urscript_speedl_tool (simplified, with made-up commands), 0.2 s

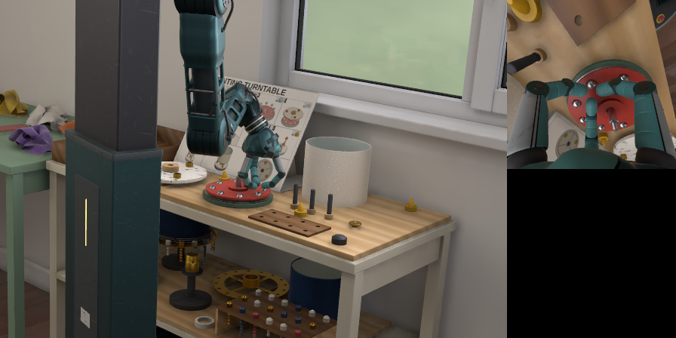R 48 610 2131, 0 100 0, -97 0 25, 16, tips 0 -16 136, 15 8 137, -14 8 137. Base. Camera 1449, 1 25 97, 100 -6 0

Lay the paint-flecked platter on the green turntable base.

speedl(in_tool([-0.079, 0.100, -0.118, 0.00, -0.01, -0.46]), a=5)
rq_move(185)
set_thumb([0.000, -0.057, 0.001])
set_index([0.046, 0.028, -0.004])
set_middle([-0.051, 0.024, -0.004])
set_base([0.000, 0.000, 0.00])
